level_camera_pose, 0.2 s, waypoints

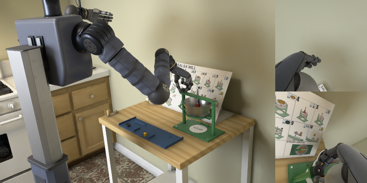R 203 482 1368, -1 100 0, 100 1 -1, 18, tips 13 30 124, 24 64 125, 6 62 125, -10 42 56, -22 42 51. L -166 82 1611, 98 19 0, 3 -16 -99, 96, tips 15 12 123, 21 -106 124, 4 -106 125, -13 -107 122, -28 -104 102. Base. Camera 693, -3 33 94, 100 8 0
R551621592499600500600501499018t500500500i500500500m500500500r500500500l500500500 L459521653598519500503484401096t500500500i500500500m500500500r500500500l500500500 B500500500

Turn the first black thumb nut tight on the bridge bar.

R551620593500600500599500485004t506519494i498490497m500493497l501499501 L458520653
